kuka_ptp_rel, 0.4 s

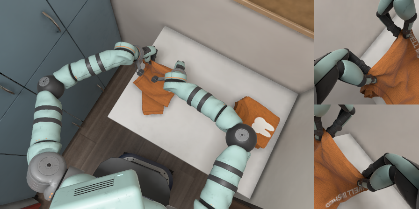R joints 96 33 -88 84 77 -78 107, 597 -7 122, 1 3 -100, 100 -2 1, 0, tips 14 29 105, 18 42 105, 4 40 105. L joints 68 47 -53 87 80 -66 48, 616 112 122, -1 -14 -99, -91 42 -4, 1, tips 14 -26 106, 18 -39 104, 4 -39 106. Torso joints 232. Base. Camera 212 -65 1146, 22 8 -97, 36 -93 0

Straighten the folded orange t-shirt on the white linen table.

R: PTP_REL {A1 -4.53, A2 -5.28, A3 0.80, A4 -14.70, A5 -0.74, A6 7.88, A7 -11.73}
L: PTP_REL {A1 1.07, A2 -8.07, A3 -0.75, A4 -16.32, A5 1.76, A6 4.24, A7 -11.35}
L: GRIP(0.0)
